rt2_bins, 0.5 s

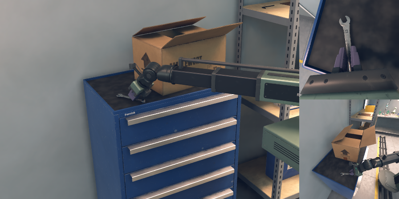R 714 477 32, 60 26 -76, 40 -92 1, 12. Camera -801 1096 730, 83 -38 -40, -44 -90 -5

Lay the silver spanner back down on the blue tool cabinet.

0 128 128 126 128 127 128 157
